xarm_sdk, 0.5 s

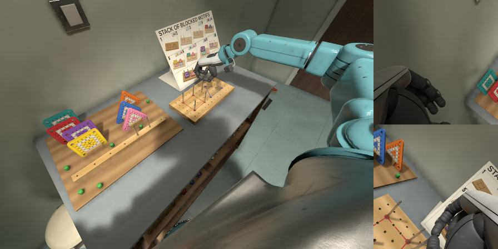R 572 -405 134, 11 5 -99, 91 40 12, 0, tips 18 37 106, 20 53 108, 6 43 67. L 548 300 382, 0 0 -100, -100 0 0, 23, tips 15 -28 124, 24 -65 125, 6 -65 125. Base. Head -33 52. Camera 150 -41 525, 51 -34 -79, -55 -83 0
right.set_servo_cartesian([572.0, -405.0, 134.4, 173.3, -0.1, 113.6])
right.set_gripper_position(0)
right.move_thumb(18.0, 37.2, 106.1)
right.move_index(19.5, 53.4, 107.9)
right.move_middle(6.4, 43.3, 66.9)
left.set_servo_cartesian([548.4, 300.5, 382.3, -180.0, 0.0, -90.0])
left.set_gripper_position(200)
left.move_thumb(14.7, -27.9, 124.1)
left.move_index(23.9, -65.4, 125.2)
left.move_middle(6.1, -65.4, 125.2)
base.move(0.0, 0.0, 0.0)
head.move(-33.4, 52.3)

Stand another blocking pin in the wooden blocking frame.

right.set_servo_cartesian([576.7, -523.4, 129.9, 173.3, 0.3, 103.2])
right.move_thumb(18.5, 39.5, 105.1)
right.move_index(19.8, 51.1, 106.7)
right.move_middle(6.4, 43.3, 66.8)
left.set_servo_cartesian([548.5, 300.6, 382.3, -180.0, 0.0, -90.0])
left.set_gripper_position(202)
left.move_thumb(14.6, -27.2, 124.2)
left.move_index(23.9, -65.5, 125.1)
left.move_middle(6.1, -65.5, 125.2)
base.move(-0.1, 0.0, 0.0)
